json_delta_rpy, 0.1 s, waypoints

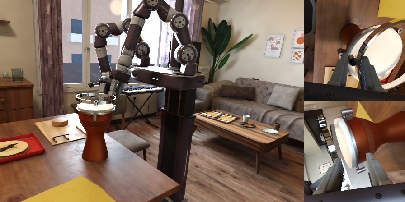R 374 -122 286, 57 73 -38, -23 -30 -93, 47. L 370 9 322, 32 2 -95, 95 4 32, 26. Base. Camera 945 934 575, -65 -72 -24, -75 65 8

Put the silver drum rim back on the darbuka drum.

{"right": {"position": {"x": -1.3, "y": -1.8, "z": 1.1}, "rotation": {"roll": -0.3, "pitch": 0.2, "yaw": 0.1}}, "left": {"position": {"x": -7.3, "y": -15.6, "z": -0.7}, "rotation": {"roll": -0.5, "pitch": -0.3, "yaw": -3.0}, "grip": 0.00}, "base": {"forward": 0.2, "left": -0.1, "turn_left": 0.0}}
